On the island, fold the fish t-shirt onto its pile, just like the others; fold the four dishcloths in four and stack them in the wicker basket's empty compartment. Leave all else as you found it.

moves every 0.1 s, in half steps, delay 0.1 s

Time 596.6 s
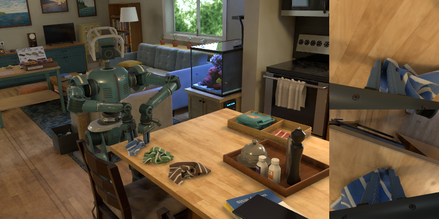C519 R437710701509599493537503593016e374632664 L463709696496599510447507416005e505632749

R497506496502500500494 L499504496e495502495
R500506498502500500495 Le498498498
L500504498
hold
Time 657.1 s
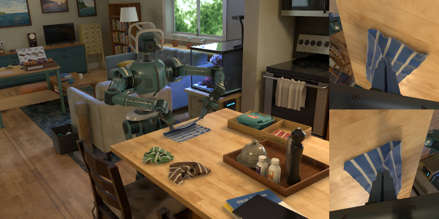C519 R501694709523582552443469576002e418637703 L550693747444582491558531424002e585637825

R513522483509500506500 L515524483512500508500
R513522483510500508500 L513524481512500508500
R513526485510500508500 L511526484510500508500
R513526485512500508500 L509526486510498508500
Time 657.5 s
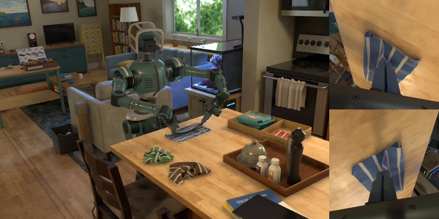C519 R503700705518579558444460573002e427641704 L553698743439579498555541427002e582642817

R510520488509500506500 L508522488509498506500
R505512495 L505512493
R502502500500500502500
hold
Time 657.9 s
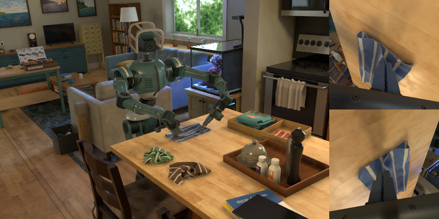C519 R505703704516577561446455571002e432643705 L554702741437577500555545429002e580644814

hold
hold
hold
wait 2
R503504495502500502500 L504504497503502504500
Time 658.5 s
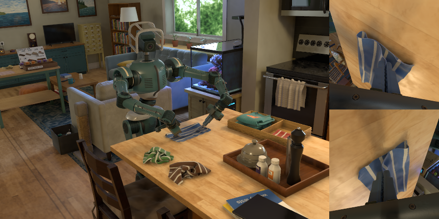C519 R505702704516577561446455571002e432643705 L554701741437577500555545429002e580644814

R504508491505500503500 L505508493507502505500
R506510491507500505500 L506510491507500505500
R506510491507500505500 L506510491507500505500
R509510492505500505500 L506510491507500505500
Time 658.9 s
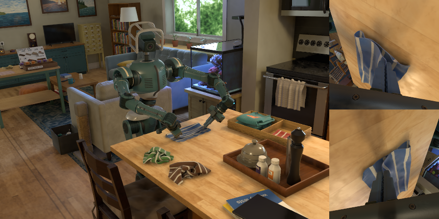C519 R506704702513575565447450569002e438645707 L555703739434575504552550431002e577646808

R509508492505500505500 L506510491507500503500
R506508491507500505500 L507508493507500505500
R506508491507500507500 L507508493507500505500
R508508490507500507500e558518525 L508508490507500505500
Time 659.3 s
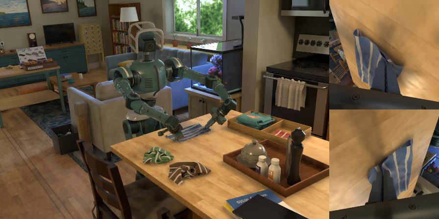C519 R508706700510572568450445566002e448648711 L557705737431572508551555434002e572648802

R509506492507500505500 L506506491507500505500
L503502495
hold
hold
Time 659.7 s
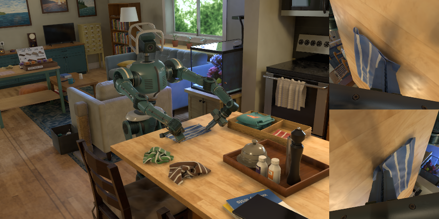C519 R509707699509570571451442565002e456650714 L558705736430571510549558436002e568650798

L500502500
hold
L500500500500500502500
R500500500500500500513 L500500500500500502513
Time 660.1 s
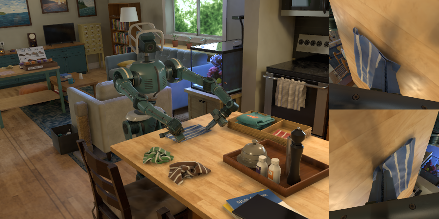C519 R509707698509570570451442565002e456650714 L558706736430570510549559436002e568650798

hold
hold
hold
hold
hold
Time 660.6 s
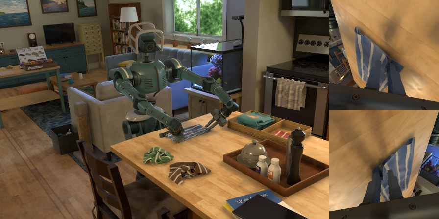C519 R509707699509570570451442565015e456650715 L558705736429570510549559436014e568650797

hold
R500500500
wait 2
R502500498 L502502500
R502494489 L509498496500500498500
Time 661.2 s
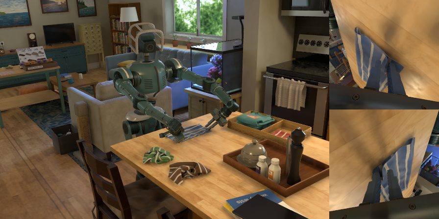C519 R509707698509570570451442565015e456650715 L558705736429570510549559436014e568650797

R501488485498500498500 L517490495497500496500
R500490490 L519486494495500497500
R499494494 L517484495497500496500
L509490496
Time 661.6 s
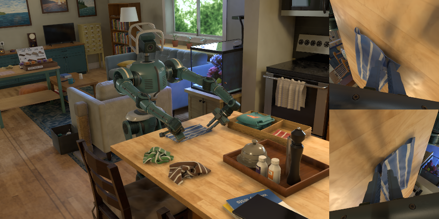C519 R509705696510571570450443565015e461649717 L561703735430571509550557434015e567649796

hold
R500500498500500500500
Re493498497
R500500500
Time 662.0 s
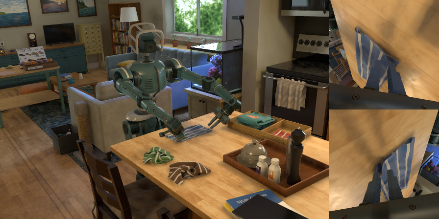C519 R509705696510571569450443566015e461649717 L562702735431572509550556434015e567648796

hold
hold
R502496498494502501517 L502496500497502494517
R502490502488506502500e415476451 L502492500496506489500
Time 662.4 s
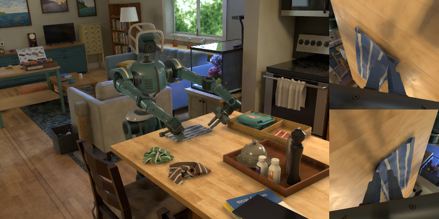C519 R509705696510572569451443566015e457648715 L562702735431572509550556434015e568648796

R501484506486508501500 L500490502496508489500
R504482507486508501500 L500490502494510489500
R504480509482510502500 L505488503493512483500
R504474511476514503500 L506482501491514477500
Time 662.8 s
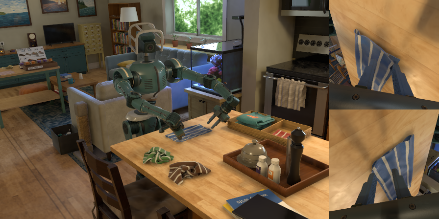C519 R510702697512579560455450574032e442642707 L562700735439579510551548429032e571644800

R505470513474516503500 L504478501491516475500
R507470513474516503500 L505480503491518475500e513458514
R511482522478518502500 L503488504490522482500e508466509
R515496534486522503500 L498496502489526488500e504488499
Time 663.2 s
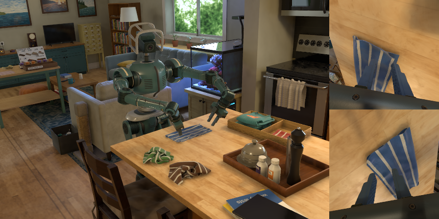C519 R511695700517589542466465588032e432634704 L563696736456589511548534419032e574636802

R518504539490522502500 L496504503490528492500
R520504541490522502500 L496504503491528494500
R520500541490524502500e498476500 L494502501491528494500
R518502541491524504500 L494502501491528494500
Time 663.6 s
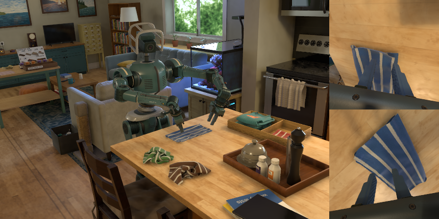C519 R515696709522593531482473595032e430630704 L563696736464592513532525409032e574635803

R518502539489524504500 L496504501491530494500
R518506539489522504500 L496504503491530494500
R518502539490522502500 L496502503490528492500
R518502541490524502500 L496502501490528492500
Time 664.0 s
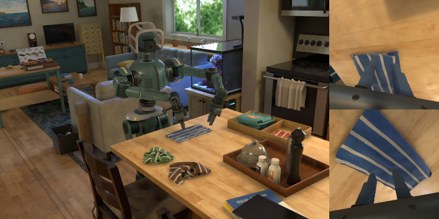C519 R519696718524595519500481598032e434626705 L562697737472595514511517402032e575635803

R518502539490524502500e533472512 L496502501491528494500
R518502539490524502500 L496502501491528494500e503494506
R518502539488524502500 L496502501491528494500
R518502539489524504500 L496502501491528494500
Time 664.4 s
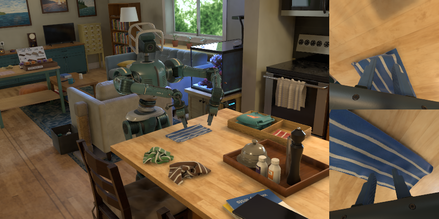C519 R523697727525597507518489598032e441620708 L561698737480597512490510401032e575634804

R520504539493526504500 L496504501491530496500
R525506536494528503500 L496504501492530500500
R527506535494528503500 L496504501494530501500
R527506535497528505500 L496504501494532501500e500500500
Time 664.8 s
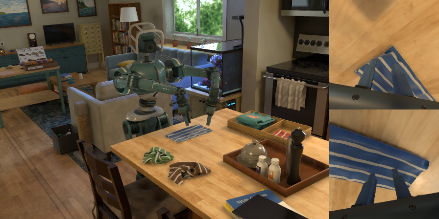C519 R528698735522597496537495593032e452617713 L560699737484598509468504405032e576634805

R527506533497528505500 L494504501494532503500
R525506536496528503500 L494504499494530503500
R525506536494530503500 L496506499494530501500
R527506535495530505500e551494541 L496506501492532502500
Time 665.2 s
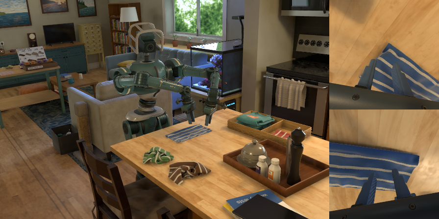C519 R534699743517598489557500582032e464616720 L559700737485598509446500416032e576635805

R527506535497528505500 L496504501493532504500
R525506536496528503500 L496504501494530503500
R525506536496528503500 L494504499494530501500e500496498
R523506534495528505500 L494504501494530501500
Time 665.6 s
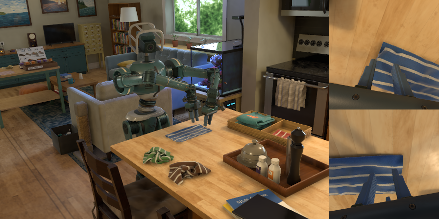C519 R540700751511598482574504568032e474617730 L558701737485599508427494431032e576635806

R515504524496518503500 L498502500496520501500
R506502511 L500502500498508500500
hold
hold
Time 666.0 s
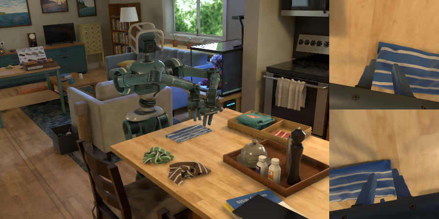C519 R543701755507598479580507559032e478618734 L557701737486599507419492441032e577635806

R502510500 L502510502
R504520501 L505520505
R504524501 L507524505
R504524501 L505524503
